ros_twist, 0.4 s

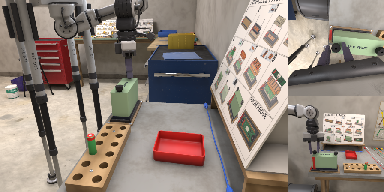R 675 46 127, 1 0 -100, 86 -50 0, 33. Camera 1273 -373 327, -72 59 -37, 64 77 -3

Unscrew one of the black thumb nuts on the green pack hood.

twist: {linear: {x: 0.000, y: 0.000, z: 0.000}, angular: {x: 0.02, y: 0.01, z: -2.08}}
gripper: {position: 0.033}
